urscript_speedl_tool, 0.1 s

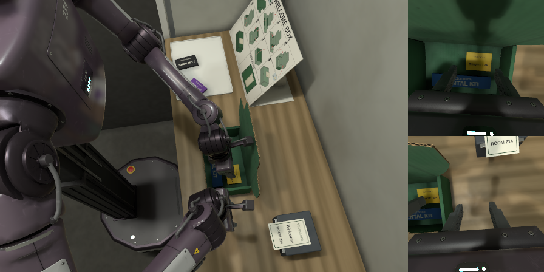R 54 841 135, 34 94 4, 11 1 -99, 50. L 59 876 305, 27 96 2, 9 0 -100, 72. Base. Camera 1775, -3 91 42, 100 3 0

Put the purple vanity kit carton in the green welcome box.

speedl(in_tool([0.000, 0.000, 0.000, 0.00, 0.00, 0.00]), a=5) # right
rq_move(140) # right
speedl(in_tool([-0.050, -0.201, -0.045, -0.05, 0.00, 0.45]), a=5) # left
rq_move(121) # left
set_base([0.000, 0.000, 0.00])
